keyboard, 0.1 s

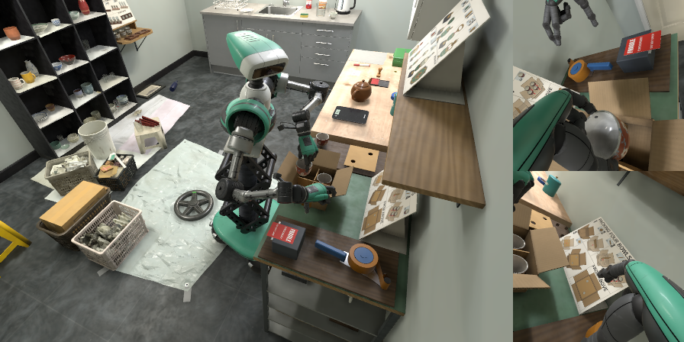R 209 841 738, 32 94 14, 84 -35 42, 96, tips 15 -12 123, 24 105 125, 6 106 125, -10 40 66, -21 39 60. L 185 883 1008, -1 100 0, -27 -1 96, 45, tips 15 -6 125, 15 -87 126, 6 -45 62, -10 -43 56, -22 -42 51. Base. Camera 1930, -3 67 74, 100 4 0

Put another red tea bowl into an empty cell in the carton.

L> d5 f22 x15
